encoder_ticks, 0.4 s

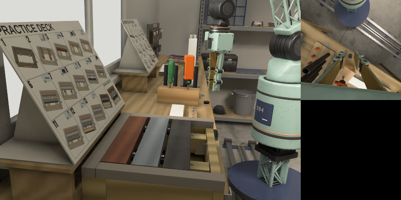R joints -3 19 144 0 17 7, 470 20 89, 1 0 -100, 7 100 0, 30. Torso joints 17. Base. Camera 1222 1126 388, -35 -89 -28, -93 36 3
2017,2268,3681,2044,2240,2127,30,17,0,0,2048

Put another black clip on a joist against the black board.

2020,2314,3671,2047,2206,2121,30,17,0,0,2048
